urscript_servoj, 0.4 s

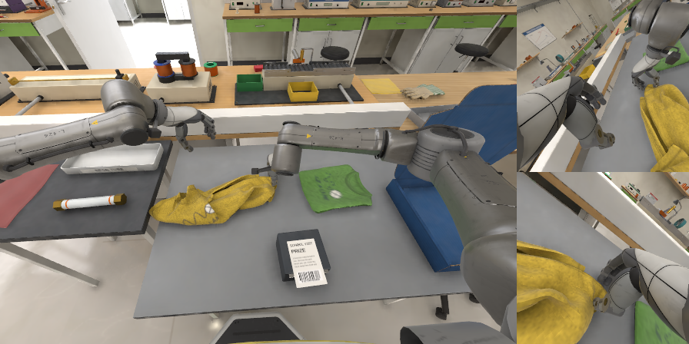R joints 65 42 -75 99 -143 71 -101, 624 -83 22, 0 0 -100, 100 0 0, 34, tips 15 26 133, 24 76 135, 7 76 135, -11 76 131. L joints 57 65 -58 120 66 -46 22, 638 152 203, 11 -13 -99, -64 75 -17, 61, tips 12 -12 134, 25 -90 135, 6 -89 135, -11 -90 131. Torso joints 728. Base. Head -3 49. Camera 134 -3 624, 66 -3 -75, -5 -100 0
servoj([1.1293, 0.7311, -1.3020, 1.7210, -2.4940, 1.2307, -1.7672]) # right
rq_move(172) # right
set_thumb([0.015, 0.026, 0.133]) # right
set_index([0.024, 0.076, 0.135]) # right
set_middle([0.007, 0.076, 0.135]) # right
set_ring([-0.011, 0.076, 0.131]) # right
servoj([0.9921, 1.1314, -1.0074, 2.0971, 1.1479, -0.7979, 0.3782]) # left
rq_move(105) # left
set_thumb([0.012, -0.012, 0.134]) # left
set_index([0.025, -0.090, 0.135]) # left
set_middle([0.006, -0.089, 0.135]) # left
set_ring([-0.011, -0.090, 0.131]) # left
set_torso([0.728])
set_base([0.000, 0.000, 0.0000])
set_head([-0.0513, 0.8499])

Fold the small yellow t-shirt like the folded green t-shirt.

servoj([1.1283, 0.7308, -1.3027, 1.7202, -2.4960, 1.2296, -1.7666]) # right
rq_move(188) # right
set_thumb([0.014, 0.032, 0.133]) # right
set_index([0.024, 0.073, 0.135]) # right
set_middle([0.007, 0.075, 0.135]) # right
set_ring([-0.011, 0.071, 0.131]) # right
rq_move(104) # left
set_thumb([0.013, -0.012, 0.134]) # left
set_index([0.025, -0.089, 0.135]) # left
set_base([0.000, 0.000, -0.0004])
